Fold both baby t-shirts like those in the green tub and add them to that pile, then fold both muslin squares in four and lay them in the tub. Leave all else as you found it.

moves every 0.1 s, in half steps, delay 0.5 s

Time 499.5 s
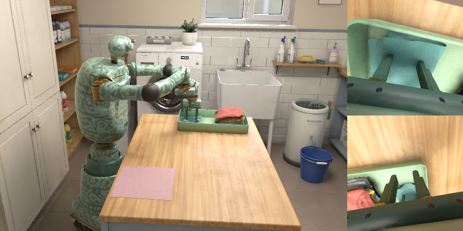C521 R523663684510599503401510507032e475618625 L533696732500600500600500490050e495629792

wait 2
L500488500
L498474500
L496458500500500498500
L496448500500498496500
L494444498500498494500
L492444497500498494500
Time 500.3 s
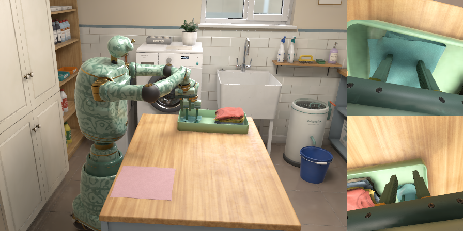C521 R523663684510599503401510507032e475618625 L533694732500600500600500490051e495629792

L490446499500498494500
L488444499500500494500
L486444499500500494500
L486448499500500494500
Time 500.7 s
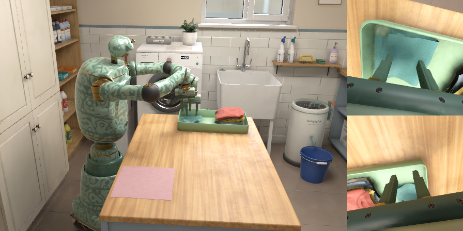C521 R523663684510599503401510507032e475618625 L532685732503600500600497491051e494622794

L488458499500500496500
L490470501500500498500
L494484500
L498494500
